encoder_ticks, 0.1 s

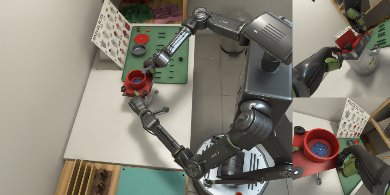R joints 87 27 -101 92 51 -88 107, 560 -144 924, -1 0 -100, 80 -60 -1, 26, tips 14 26 124, 24 66 125, 6 68 125, -10 40 64, -21 39 58. L joints 32 23 -41 85 59 -26 -23, 591 30 875, 41 -40 -82, -59 56 -58, 0, tips 33 -78 95, 29 -110 121, 5 -40 64, -10 -38 58, -22 -37 55. Torso joints 446. Base. Camera 199 757 2087, 24 -52 -82, -95 -29 -9
3037,2355,899,3093,2632,1050,3264,26,14,26,124,24,66,125,6,68,125,-10,40,64,-21,39,58,2407,2313,1587,3012,2719,1757,1788,0,33,-78,95,29,-110,121,5,-40,64,-10,-38,58,-22,-37,55,446,0,0,2048

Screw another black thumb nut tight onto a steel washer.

3044,2449,882,3163,2600,1254,3022,21,15,30,124,24,62,125,6,63,125,-10,40,66,-21,39,60,2407,2312,1583,3004,2719,1756,1784,0,33,-78,95,28,-103,124,5,-40,64,-10,-38,58,-22,-38,55,449,0,0,2048
